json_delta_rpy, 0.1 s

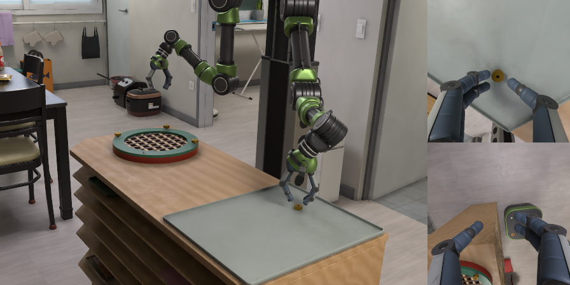R 266 -480 981, 1 0 -100, -100 4 -1, 54, tips 0 -36 146, 12 35 146, -12 35 147. L 452 656 883, 0 0 -100, 65 -76 0, 29, tips 0 24 145, 12 -23 146, -12 -22 146. Base. Camera 1510 1632 1527, -57 -76 -32, -81 59 3

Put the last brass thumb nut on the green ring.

{"left": {"position": {"x": 0.1, "y": 0.3, "z": -3.2}}}
